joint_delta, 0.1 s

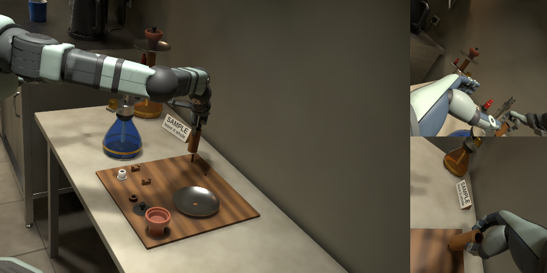R joints 80 73 89 77 42 -3 -96, 536 -471 133, -1 -1 -100, 98 18 -1, 24, tips 13 19 104, 20 55 104, 5 58 105, -8 34 49. L joints 77 16 54 112 -60 43 -37, 451 -139 270, 16 -99 -1, -99 -16 0, 76, tips 12 5 104, 18 -83 105, 3 -84 105, -10 -83 102. Torso joints 725. Base. Camera -751 -937 834, 84 28 -46, 39 -91 15

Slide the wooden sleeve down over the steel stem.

R564515510542576491497486t501514497i499495499m500492497r500501499 Lt500500500i500499500m500500500r500500500 B500500500
